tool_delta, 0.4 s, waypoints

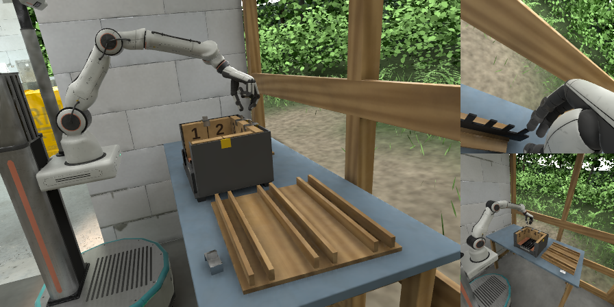R 48 228 1327, 1 100 -9, 100 -2 -8, 20, tips 21 45 177, 34 87 178, 9 87 179, -14 57 94, -31 55 84. Base. Camera 475, -4 32 95, 99 11 0

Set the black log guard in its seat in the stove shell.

R580539610490499458499t500500500i500500500r500500500l500500500 B500500500
